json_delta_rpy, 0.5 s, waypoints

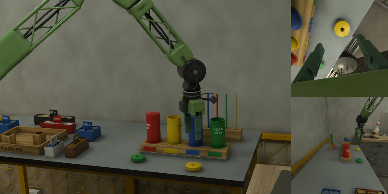R 897 -163 136, 0 0 -100, -3 -100 0, 78. Base. Camera 192 -1574 675, 34 91 -24, 93 -36 -5

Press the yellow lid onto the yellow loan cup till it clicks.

{"arm": {"position": {"x": -6.2, "y": -9.7, "z": -96.4}, "rotation": {"roll": -0.1, "pitch": 0.1, "yaw": 0.0}}, "base": {"forward": -0.1, "left": 0.0, "turn_left": 0.0}}
